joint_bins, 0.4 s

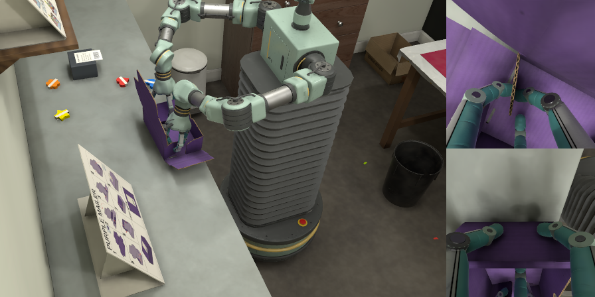R joints 88 32 -100 96 -112 84 66, 514 -114 901, 0 18 -98, -89 45 8, 58, tips 0 -37 146, 32 17 146, -33 19 146. L joints 92 18 -108 96 -135 94 26, 549 90 893, 26 16 -95, 86 -48 16, 32, tips 0 -3 141, 13 -10 144, -46 -27 145. Torso joints 376. Base. Camera 933 1374 2269, -29 -63 -72, -93 36 6

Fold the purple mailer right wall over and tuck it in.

131 124 124 127 123 132 131 61 128 134 127 122 124 126 133 126 126 128 128 128 128 128 128 128 63 128 128 128 128 128 128 128 128 128 128 128 128 128
